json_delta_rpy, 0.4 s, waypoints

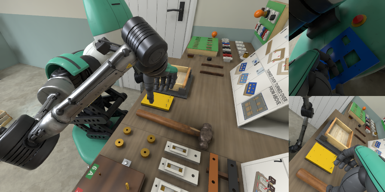R 500 -204 925, -1 5 -100, 1 100 5, 47, tips 15 16 124, 21 77 125, 4 77 125, -13 77 121, -27 80 109. L 233 54 264, 0 -2 -100, 95 30 -1, 12, tips 17 -23 108, 20 -56 109, 6 -45 62, -10 -43 56, -22 -42 51. Base. Camera 606 -530 1185, -31 72 -62, 92 39 -2

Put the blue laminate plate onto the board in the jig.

{"right": {"position": {"x": 0.0, "y": 0.1, "z": -0.1}, "thumb": {"thumb_x": -0.1, "thumb_y": 0.3, "thumb_z": 0.0}, "index": {"index_x": 0.0, "index_y": -0.7, "index_z": 0.2}, "middle": {"middle_x": 0.0, "middle_y": 0.1, "middle_z": 0.0}, "ring": {"ring_x": 0.0, "ring_y": -0.7, "ring_z": 0.0}, "little": {"little_x": 0.1, "little_y": 0.1, "little_z": 0.0}}, "left": {"position": {"x": 82.9, "y": 32.5, "z": 0.1}, "grip": 0.00, "thumb": {"thumb_x": -0.6, "thumb_y": -2.7, "thumb_z": -2.4}, "index": {"index_x": 0.0, "index_y": 8.7, "index_z": -5.3}, "middle": {"middle_x": 0.0, "middle_y": 0.0, "middle_z": -0.1}, "ring": {"ring_x": -0.1, "ring_y": 0.6, "ring_z": 0.5}, "little": {"little_x": 0.5, "little_y": -0.1, "little_z": 0.6}}, "base": {"forward": 0.1, "left": 0.0, "turn_left": 0.0}}
